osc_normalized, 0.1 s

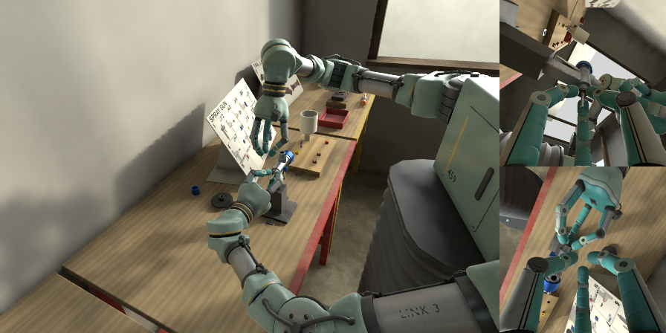R 501 -188 237, 10 26 -96, 96 -28 3, 16, tips 0 -16 146, 14 8 147, -14 8 147. L 481 -165 166, -32 -95 0, 82 -27 49, 14, tips 0 15 146, 14 -8 146, -14 -7 147. Base. Camera 384 469 644, 20 -80 -57, -98 -21 -6

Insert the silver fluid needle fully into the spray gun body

[0.000, 0.000, 0.000, 0.000, 0.000, 0.000, 0.77, 0.000, 0.000, 0.000, 0.000, 0.000, 0.000, 0.000, 0.000, 0.000, 0.003, 0.018, 0.001, 0.005, -0.004, 0.014, 0.80, 0.000, 0.000, 0.000, 0.000, 0.000, 0.000, 0.000, 0.000, 0.000, 0.000, 0.000, 0.000]
